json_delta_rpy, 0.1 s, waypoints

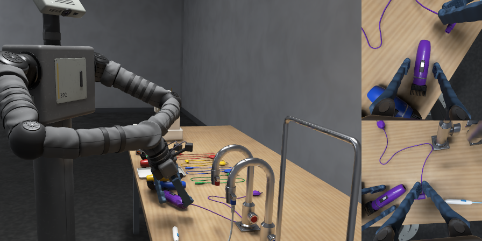R 613 -96 63, 41 30 -86, 59 -81 0, 2. L 518 2 26, 38 -22 -90, -51 -86 -1, 66. Camera 1015 -1162 534, -37 91 -18, 93 38 2

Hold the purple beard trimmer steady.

{"right": {"position": {"x": 0.3, "y": 0.7, "z": 0.1}, "rotation": {"roll": 0.0, "pitch": 0.0, "yaw": 0.1}, "grip": 0.00}, "left": {"position": {"x": 0.0, "y": 0.2, "z": -0.2}, "rotation": {"roll": -0.2, "pitch": 0.4, "yaw": 0.5}, "grip": 0.21}}
